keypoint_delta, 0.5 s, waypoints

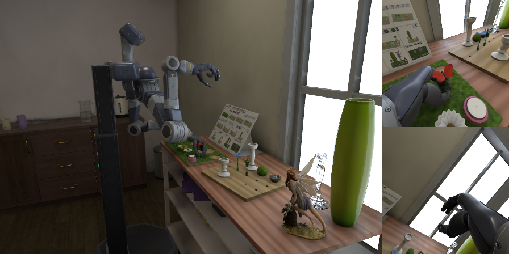R 107 125 1348, 60 77 23, 71 -64 28, 30, tips 14 24 125, 24 69 125, 7 69 125, -10 40 66, -22 39 60. L 51 600 1616, 11 86 -50, -99 4 -13, 3, tips 14 -36 124, 24 -53 125, 6 -55 125, -10 -43 56, -22 -42 51. Base. Camera 638, 0 25 97, 100 2 0

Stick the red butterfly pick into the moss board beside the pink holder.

R499500500504496501498502499t501502500i500500500m500499500r500501499l500500500 L500500500494500500505500501t500503500i500496500m500496500r500500500l500500500 B500500500
